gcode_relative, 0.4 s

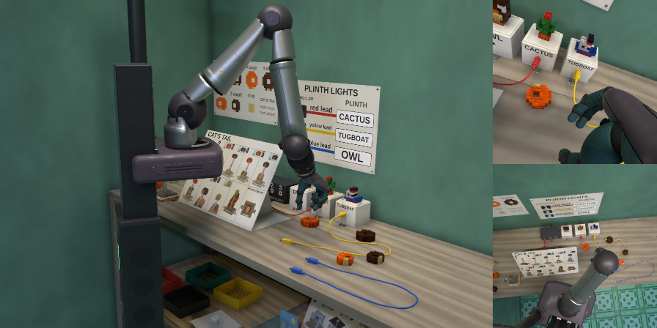R 412 -83 107, -15 21 -97, 98 19 -11, 37, tips 15 21 124, 23 74 125, 6 73 125, -10 40 66, -21 39 59. Base. Camera -212 -1426 602, 29 93 -24, 95 -30 0

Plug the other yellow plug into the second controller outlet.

G91 G1 X-23.7 Y-7.9 Z-3.4 A-3.1 B-3.1 C15.3 S42.6
M100 (thumb) 0.3 -4.0 0.2
M100 (index) 0.0 1.7 0.5
M100 (middle) 0.0 2.6 0.0
